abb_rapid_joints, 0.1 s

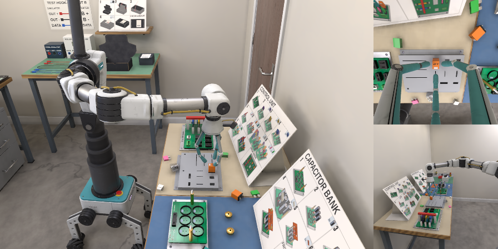R joints 107 49 -107 71 -80 85 -43, 643 -324 74, 0 0 -100, -45 -89 0, 37, tips 0 -25 200, 22 12 199, -21 12 199. Torso joints 286. Base. Camera 651 -1263 799, -10 86 -51, 99 10 -2
MoveAbsJ [106.7,49.1,-107.2,70.8,-80.4,84.5,-43.2], vmax, fine, tool0;
g_MoveTo 36.5;
Set_thumb [0.0,-24.6,199.6];
Set_index [21.6,12.1,199.4];
Set_middle [-21.3,12.2,199.3];
Set_torso [286.0];
Set_base [0.0,0.0,0.0];

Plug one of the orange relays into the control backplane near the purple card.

MoveAbsJ [104.9,49.3,-107.2,70.9,-80.9,82.5,-42.8], vmax, fine, tool0;
g_MoveTo 36.3;
Set_index [21.6,11.9,199.5];
Set_middle [-21.2,12.2,199.3];
Set_base [-0.2,0.0,0.0];
